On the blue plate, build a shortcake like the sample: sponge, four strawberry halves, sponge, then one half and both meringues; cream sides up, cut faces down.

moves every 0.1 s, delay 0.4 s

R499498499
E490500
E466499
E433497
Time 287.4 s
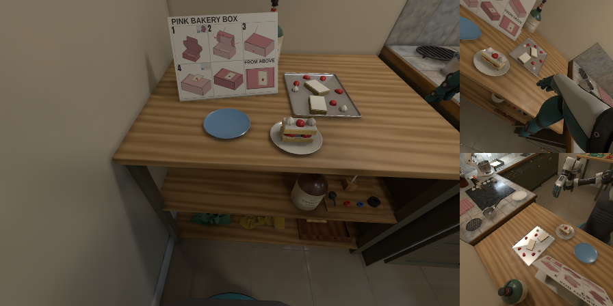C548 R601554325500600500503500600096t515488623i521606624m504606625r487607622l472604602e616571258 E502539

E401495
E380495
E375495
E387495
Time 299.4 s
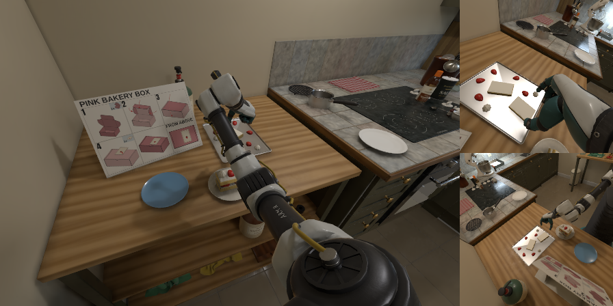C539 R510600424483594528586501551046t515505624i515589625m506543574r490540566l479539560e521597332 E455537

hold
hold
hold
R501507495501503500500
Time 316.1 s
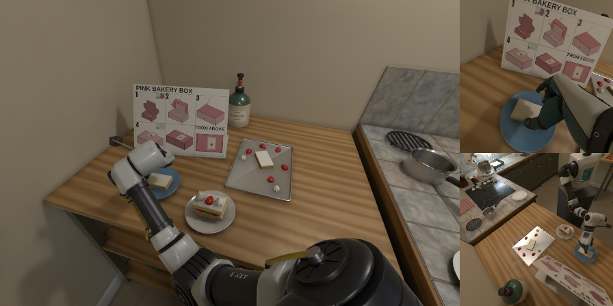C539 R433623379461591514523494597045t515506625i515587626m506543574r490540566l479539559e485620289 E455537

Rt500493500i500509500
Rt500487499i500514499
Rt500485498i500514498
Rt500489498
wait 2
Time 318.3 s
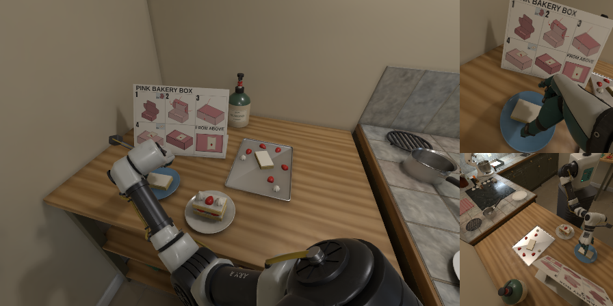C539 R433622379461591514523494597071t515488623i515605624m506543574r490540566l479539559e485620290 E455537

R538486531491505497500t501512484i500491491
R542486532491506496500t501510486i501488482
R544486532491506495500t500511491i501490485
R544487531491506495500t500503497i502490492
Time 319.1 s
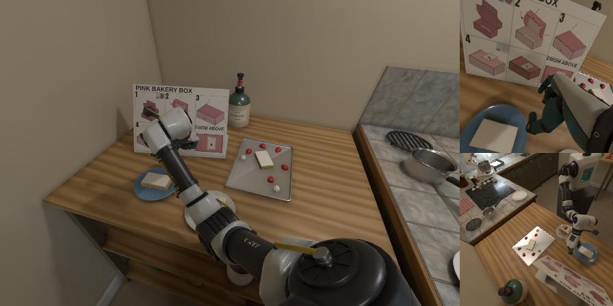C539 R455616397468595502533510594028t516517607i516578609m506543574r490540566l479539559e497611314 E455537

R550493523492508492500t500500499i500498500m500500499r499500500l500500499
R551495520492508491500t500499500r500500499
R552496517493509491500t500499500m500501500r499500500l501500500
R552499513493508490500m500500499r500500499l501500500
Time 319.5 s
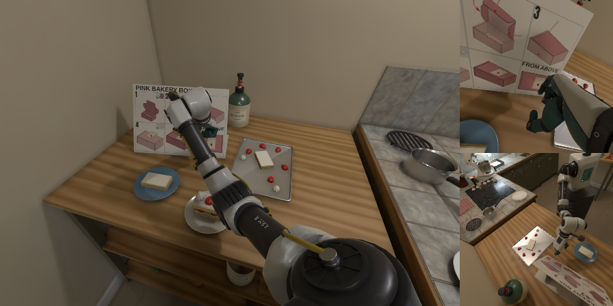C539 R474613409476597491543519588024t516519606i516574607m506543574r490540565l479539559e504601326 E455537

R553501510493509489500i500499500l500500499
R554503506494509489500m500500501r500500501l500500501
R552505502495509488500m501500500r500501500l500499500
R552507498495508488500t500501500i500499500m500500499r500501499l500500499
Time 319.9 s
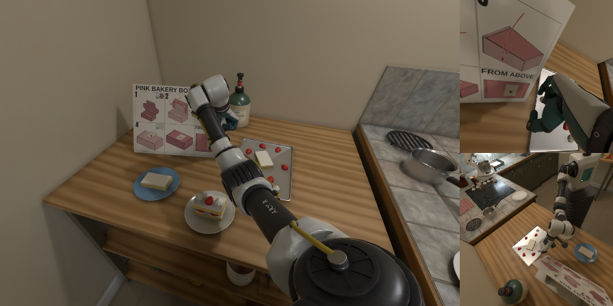C539 R495611417485597482555523580023t516520606i517572607m506544573r490540565l479539559e510590334 E455537

R553509493496508487500
R552512489497508487500m500500501r500500501l500500501
R550515484497508486500t501501500i500501500m500500502
R548516481498508487500
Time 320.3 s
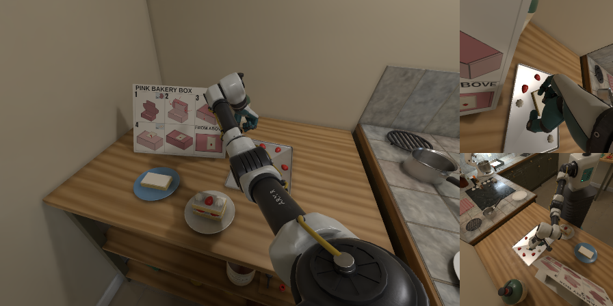C539 R516613421497597474567521571023t516520606i517572607m506544573r490540566l479539559e514583338 E455537

R544517478499507488500t500501500
R540516477499506489500
R532513479499505490500
R523510483500504493500
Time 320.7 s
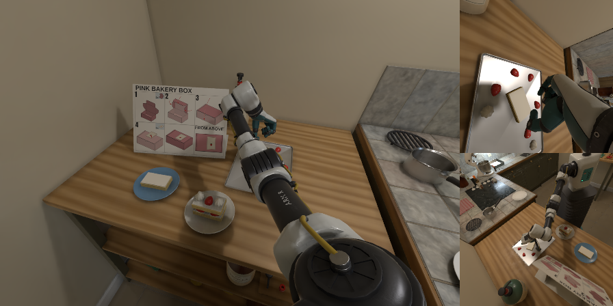C539 R538619417511594468578512562021t516521606i517571607m506543573r490541565l478539559e522586338 E455537

R513505489500503496500
R506501495500501498500
hold
R500499498
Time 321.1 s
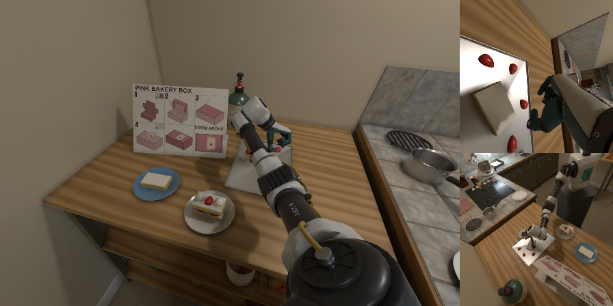C539 R554626409522591466584500554021t517522606i517572607m506544574r490541566l478539559e534596333 E455537

hold
hold
hold
R504510495
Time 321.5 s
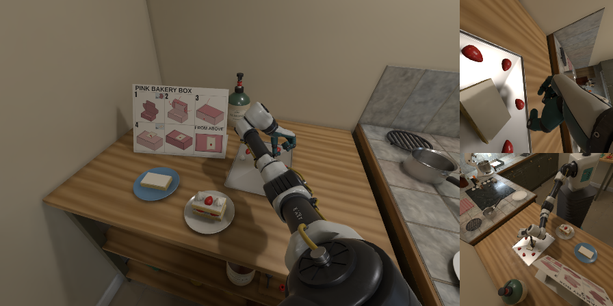C539 R558628407525590465585497553021t517522606i517572607m506544574r490541566l478539559e537598332 E455537

R508522492
R510529490
R509526491
R505523493
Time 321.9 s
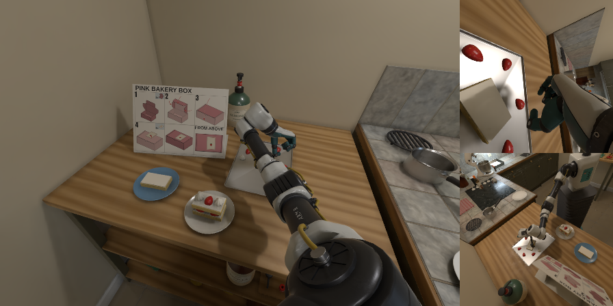C539 R558628407525590465585497553021t517522606i517572607m506544574r490541566l478539559e537598332 E455537

R502518495
R500514497
R500509498
R500504499
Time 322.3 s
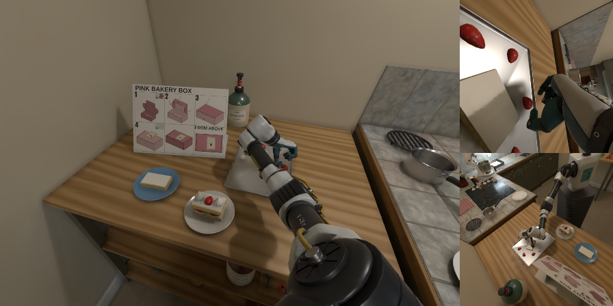C539 R562639404525590465585497553021t517522606i517572607m506544574r490541566l478539559e541602328 E455537

hold
hold
R500500498t502506500i501495500
R500499498t501512500i501489500
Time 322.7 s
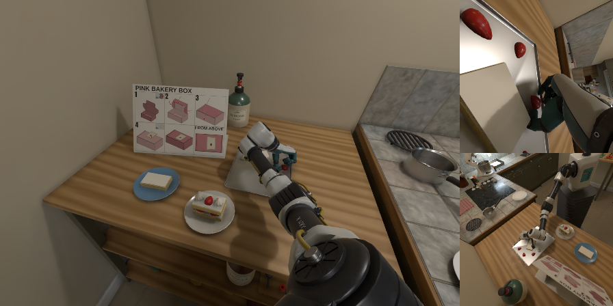C539 R562645404525590465585496553021t516522606i517572607m506544574r490541566l478539559e541604327 E455537

Ri501489501
R500498498i500495500
Rt501501501i500499500
Rt501496499i501497499m500500499r500500499l501500499
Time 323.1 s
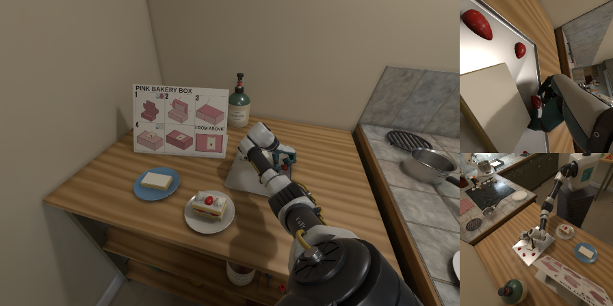C539 R562645404525590465585496553017t516525606i517569607m506544574r490541566l478539559e541604327 E455537

Rt501497499i501495499m500500497r500500498l501501498
Rr500500497
Rm500500497r500500497l500501498
Rt500501499i500497499l500500498
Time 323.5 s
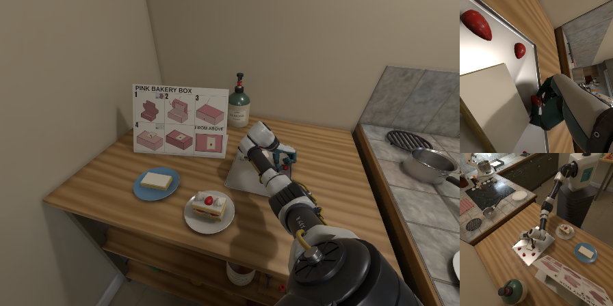C539 R562645404525590465585497553008t516531607i517565608m506544574r490541566l478539559e541604327 E455537

hold
R500496498m500500499
R500490498
R499482499
R497476500500499500500
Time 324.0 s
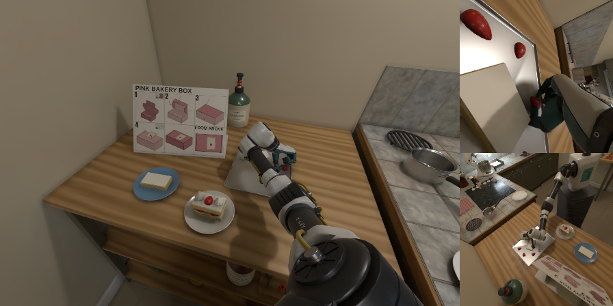C539 R562645404525590465585497553010t517527606i518562608m506544570r490541562l479540556e541604327 E455537

R490471503500496500500
R481467506500491501500
R470465509500486501500
R462466511500483501500
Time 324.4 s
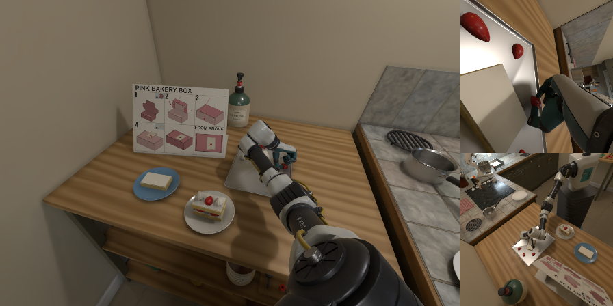C539 R562642404525590465585497553010t517527606i518561608m506544569r490541562l479540556e542604327 E455537

R459470510500481502500
R458473510500480502500
R460476509500480502500
R459479508500480502500
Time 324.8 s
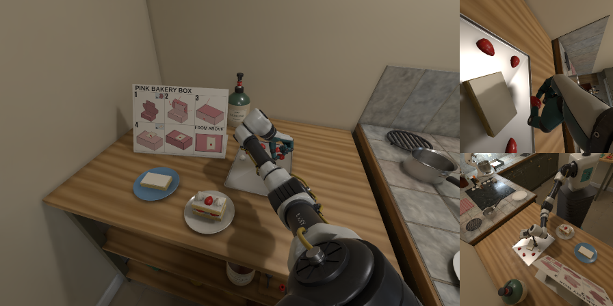C539 R555630407528591468578497562010t517527606i518561608m506544569r490541562l479540556e539602329 E455537

R459480506500480501500
R460482505500480501500
R461483503500480501500
R460485502500480501500
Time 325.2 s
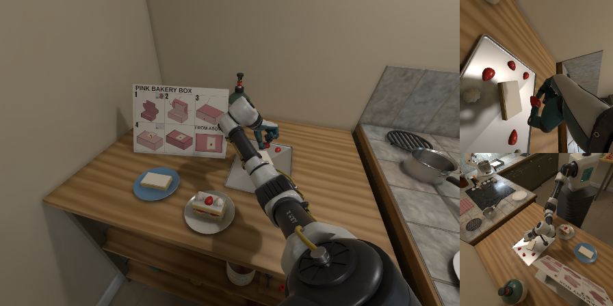C539 R538620412534591476559499581010t517527606i518561608m506544569r490541562l479540556e531601330 E455537

R461486501499480501500
R461486501499480501500
R462487500500480501500
R461489498500480501500
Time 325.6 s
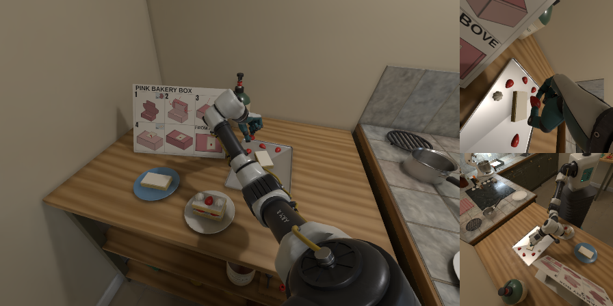C539 R522613415538592486534500594010t517527606i518561608m506544569r490541562l479540556e522601330 E455537

R462490496500480501500
R463491496500481501500
R463493495500480501500
R464494494500480501500
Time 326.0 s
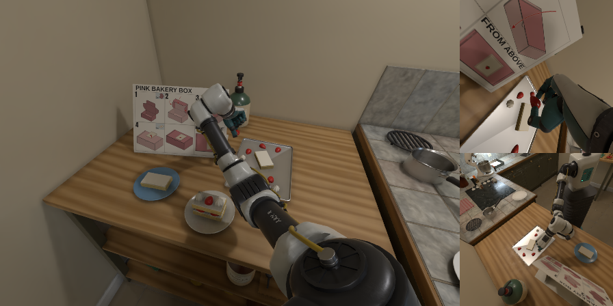C539 R507608416539592496507502600010t517527606i518561608m506544569r490541562l479540556e514600329 E455537

R465495491500480500500
R464496490500480500500
R465497489500480500500
R465498488500480500500
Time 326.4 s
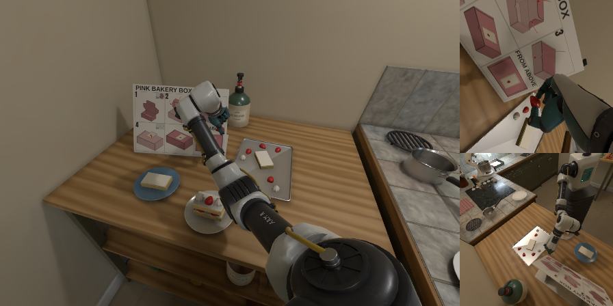C539 R491605416538592506479502598010t517527606i518561608m506544569r490541562l479540556e507600328 E455537

R466500487501480501500
R466501485501481501500
R467503484501480500500
R467503483501480500500
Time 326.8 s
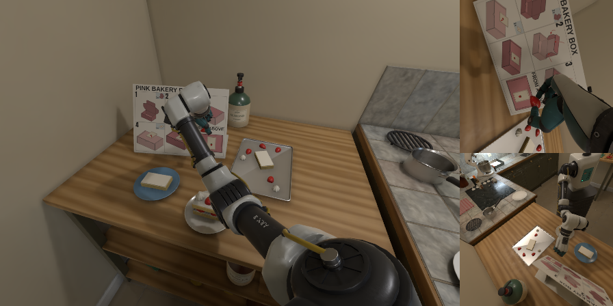C539 R477604413535592517453502588010t517527606i518561608m506544569r490541562l479540556e502601325 E455537

R468506480501480501500
R469507479501480501500
R469509477501480501500
R469510476501480501500
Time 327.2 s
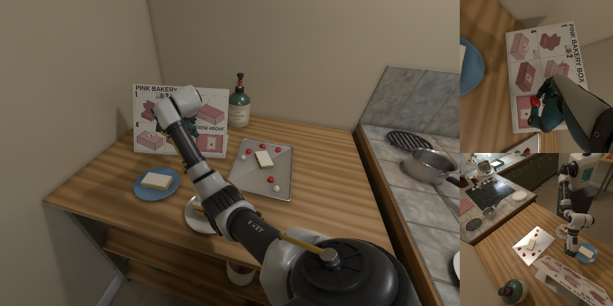C539 R463605408529592527430501572010t517527606i518561608m506544569r490541562l479540556e498603321 E455537

R470512473501480501500
R471514472501480501500
R472515471501481501500
R473516470501482501500
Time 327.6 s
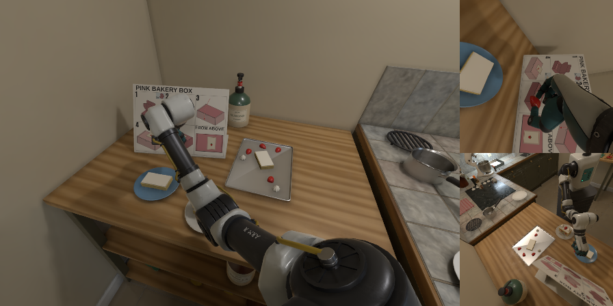C539 R450609401520592535413500550010t517527606i518561608m506544569r490541562l479540556e494607317 E455537

R477515471502484502500
R482513475501487502500
R489509483501491501500
R494504491
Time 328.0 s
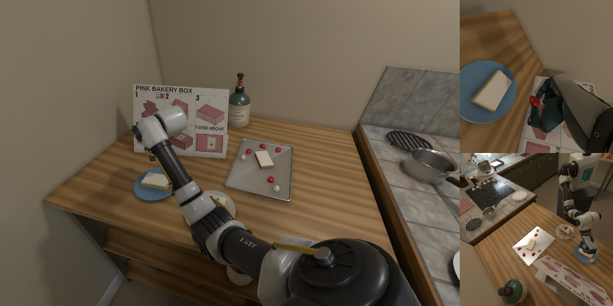C539 R437615390509591540403499524010t517527606i518561608m506544569r490541562l479540556e492611310 E455537

R498501496500498500500
hold
hold
hold
